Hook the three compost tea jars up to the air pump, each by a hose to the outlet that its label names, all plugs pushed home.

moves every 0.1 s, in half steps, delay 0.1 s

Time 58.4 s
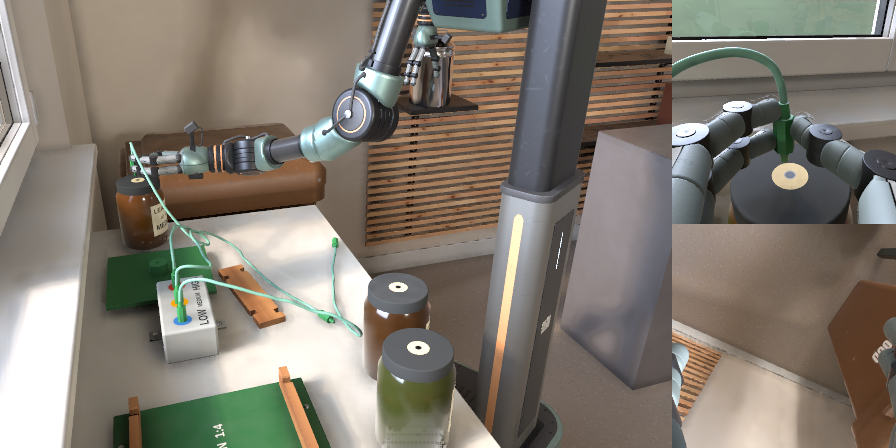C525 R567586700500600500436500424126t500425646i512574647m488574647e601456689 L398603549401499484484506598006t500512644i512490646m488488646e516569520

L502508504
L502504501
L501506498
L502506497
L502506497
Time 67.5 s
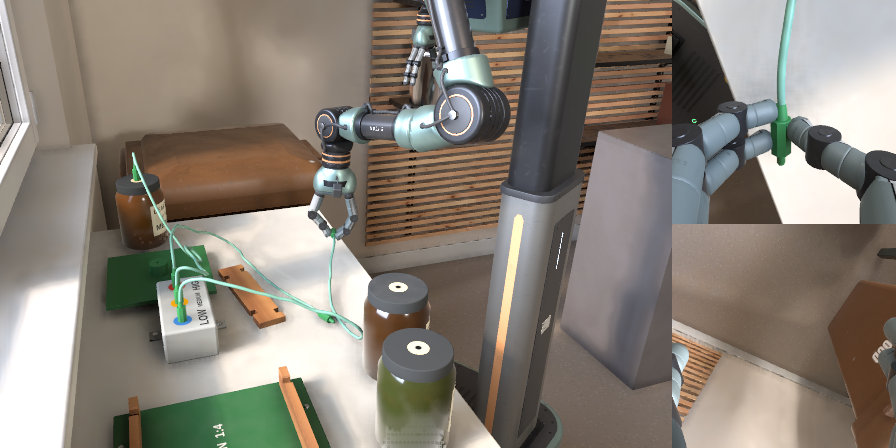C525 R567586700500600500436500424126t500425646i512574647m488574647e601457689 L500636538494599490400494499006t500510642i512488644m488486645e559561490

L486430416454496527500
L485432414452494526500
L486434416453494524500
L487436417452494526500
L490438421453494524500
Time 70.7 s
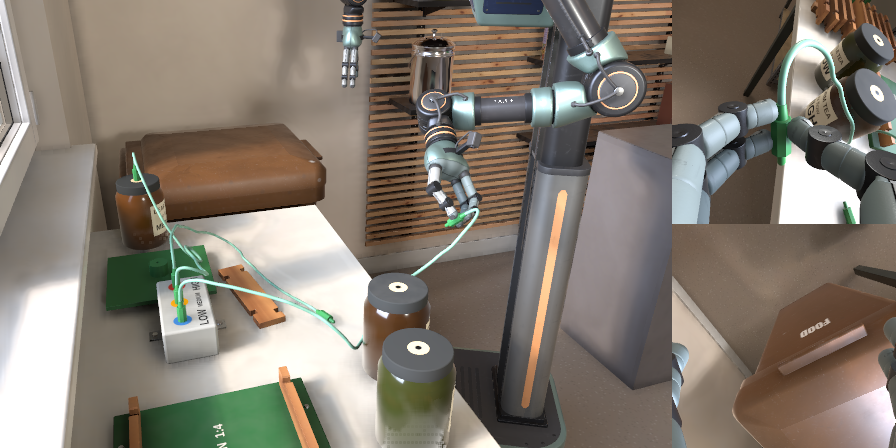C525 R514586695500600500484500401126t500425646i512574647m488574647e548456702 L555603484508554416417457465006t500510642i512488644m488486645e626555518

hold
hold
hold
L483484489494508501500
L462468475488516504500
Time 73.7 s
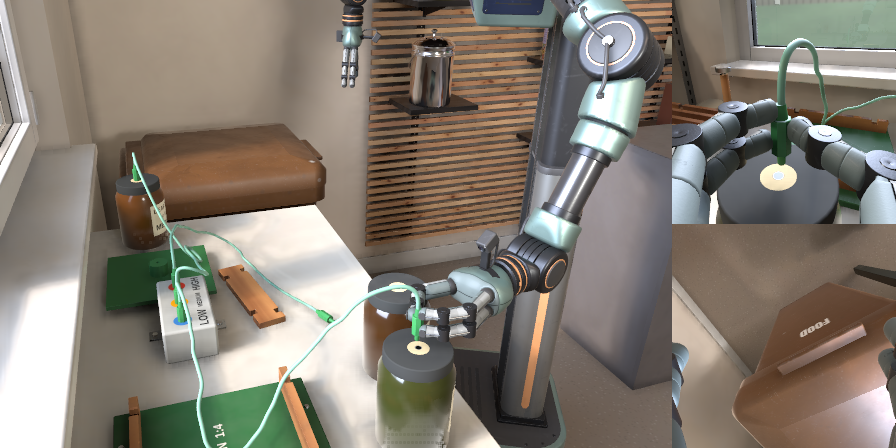C525 R514586695500600500484500401126t500425646i512574647m488574647e548457702 L529603406421500438438506579006t500510642i512488644m488486645e604533467

hold
hold
L502496504
hold
hold
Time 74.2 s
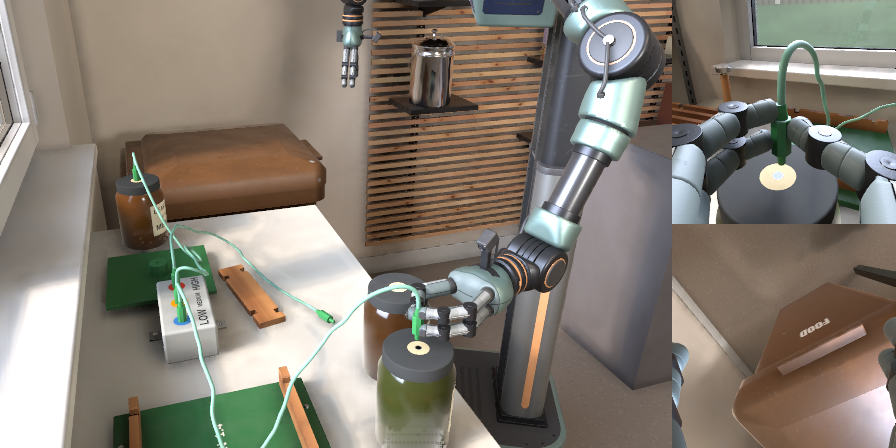C525 R514586694500600500484500401126t500425646i512574647m488574647e548457702 L529603406421500438438506579006t500510642i512488644m488486645e604533467

hold
hold
hold
hold
hold
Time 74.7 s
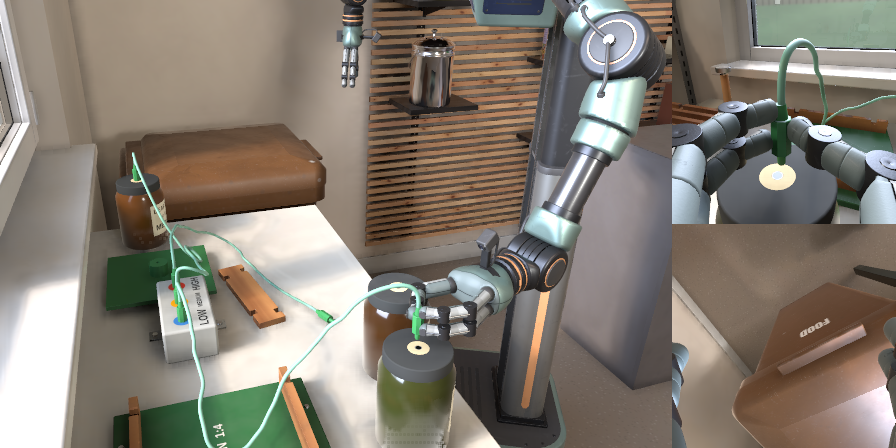C525 R514586694500600500484500401126t500425646i512574647m488574647e548457702 L529603406421500438438506579006t500510642i512488644m488486645e604533467

hold
hold
hold
hold
hold
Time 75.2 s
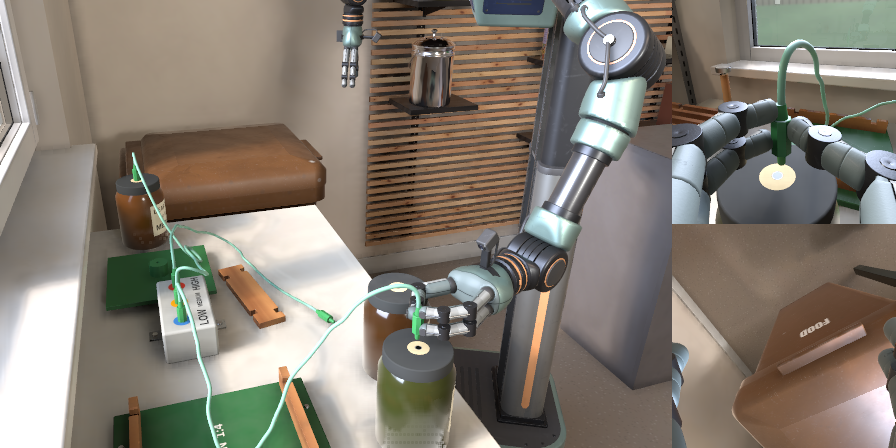C525 R514586694500600500484500401126t500425646i512574647m488574647e548457702 L529603406421500438438506579006t500510642i512488644m488486645e604533467

hold
hold
hold
hold
hold
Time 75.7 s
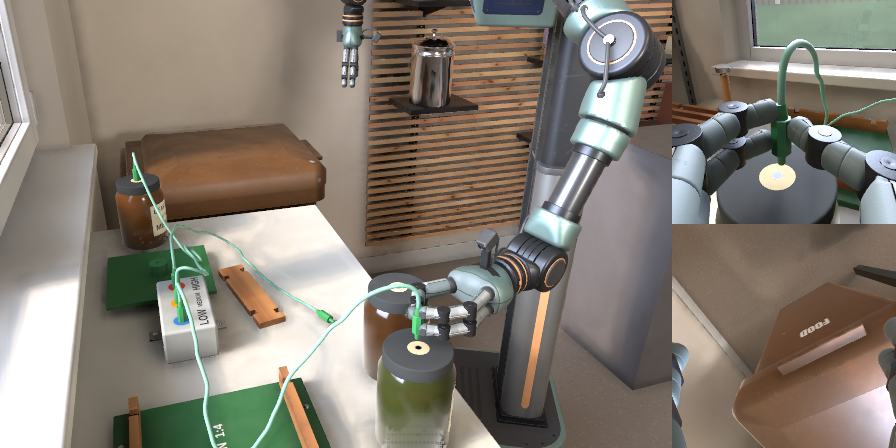C525 R514586694500600500484500401126t500425646i512574647m488574647e548457702 L529603406421500438438506579006t500510642i512488644m488486645e604533467

hold
hold
L505504496498500503500
L508512496497500505500
L506514499
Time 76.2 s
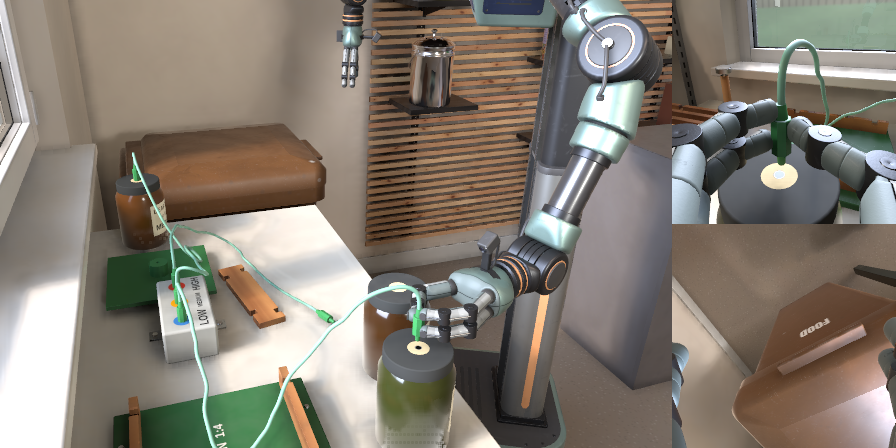C525 R514586694500600500484500401126t500425646i512574647m488574647e548457702 L530604405421498438438506579006t500510642i512488644m488486645e604534468

L502510501499500502500
L503508499
L503508499
L504508501
L506510499503500499500
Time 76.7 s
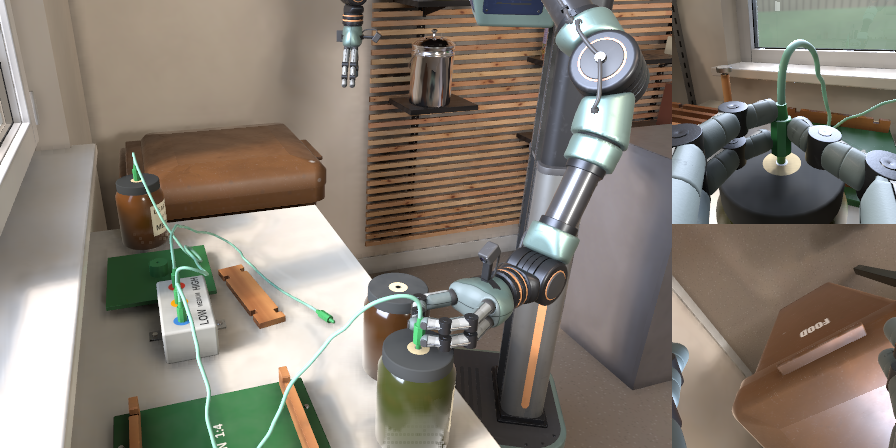C525 R514586695500600500484500401126t500425646i512574647m488574647e548457702 L530606405421496438438506579006t500510642i512488644m488486645e602540471

hold
hold
hold
hold
L504512498502500497500
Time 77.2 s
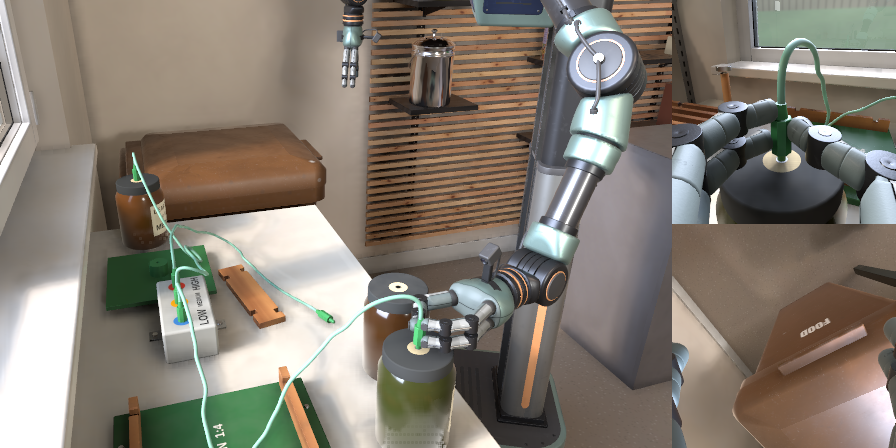C525 R514586695500600500484500401126t500425646i512574647m488574647e548457702 L530607405421496439438505579006t500510642i512488644m488486645e602540472

L505518496
L503520495503498495500
L506524494
L507528493505498496500
L506530492506498494500
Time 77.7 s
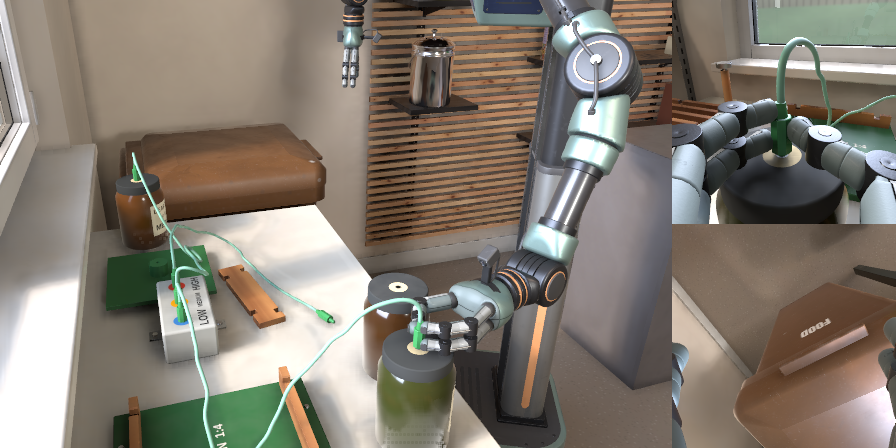C525 R514587696500600499484499401126t500425646i512574647m488574647e548457702 L530608405421498438438505579006t500510642i512488644m488486645e601541472

L504524491
hold
hold
hold
hold
hold
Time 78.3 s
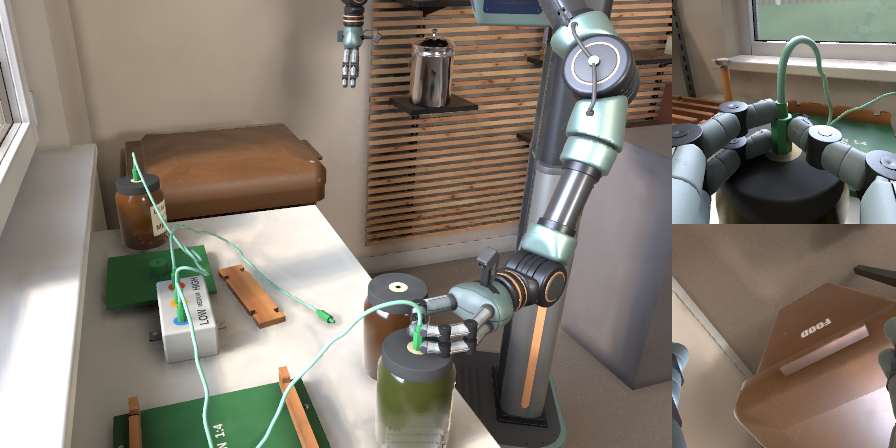C525 R514587696500600499484499401126t500425646i512574647m488574647e548456702 L530609405421499438438506578006t500510642i512488644m488487645e601542473

L503510495500500500500t500474485m500523489
L503498499498500503500t500483491i500515494m500516493
L501494498t500498500i500502500m500504499
L506492502499500502500t500508503i500494502m500496501
L522486517t500509504i500493502m500495502
L540480531502500504500t500509503i500493502m500494502
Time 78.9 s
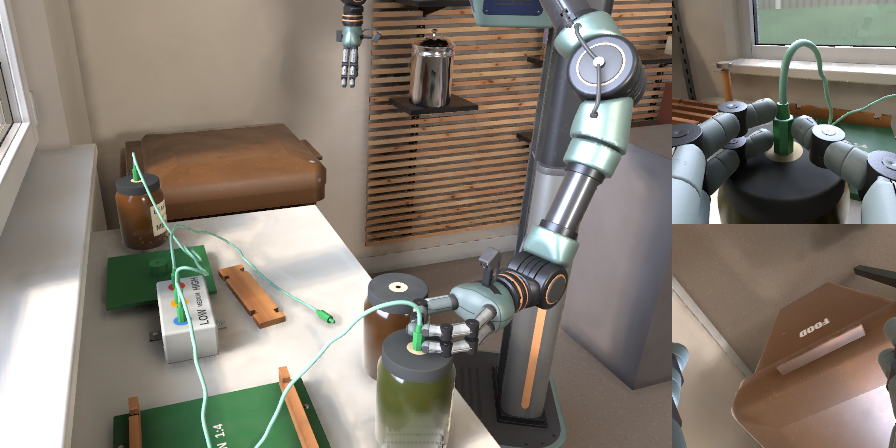C525 R513586694500600500484500401126t500425646i512574647m488574647e548457702 L531608406421497438438505578012t500515644i512486646m488485646e602541472

L538474537515494522500t500504501i500497501m500497501
L524470533527486542500t500501500i500499500
L510470525534482551500t500499500
L503470524536482555500t500499500
L501472524536484555500
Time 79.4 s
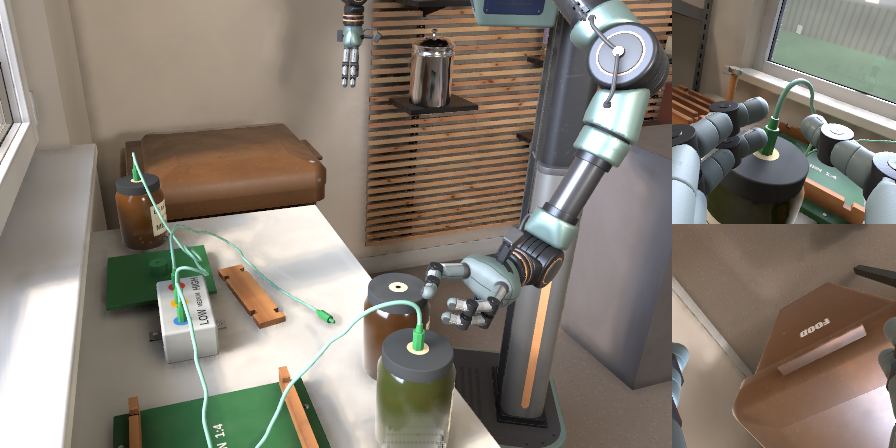C525 R514586695500600500484500401126t500425646i512574647m488574647e548457702 L537601414430488429434471570022t500520646i512482647m488481647e609537472

L499472523535484556500
L496472521533484555500
L493474522532484557500
L490476522532484557500
L488480521532484557500
